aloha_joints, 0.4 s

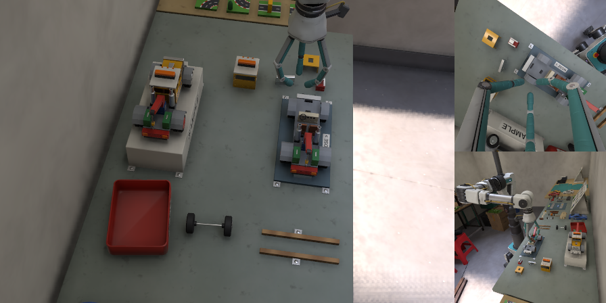R joints 107 59 -115 87 -85 80 100, 549 -353 129, -1 -6 -100, -30 95 -6, 31, tips 0 -22 200, 19 11 199, -19 11 199. Torso joints 361. Camera 372 553 1016, 22 -58 -79, -92 -39 3
[1.861, 1.022, -2.003, 1.527, -1.485, 1.403, 1.738, 0.17, 0.000, -0.022, 0.200, 0.019, 0.011, 0.199, -0.019, 0.011, 0.199, 0.361]

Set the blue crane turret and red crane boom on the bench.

[1.841, 0.979, -1.992, 1.801, -1.536, 1.352, 2.094, 0.18, 0.000, -0.022, 0.200, 0.019, 0.011, 0.199, -0.019, 0.011, 0.199, 0.362]
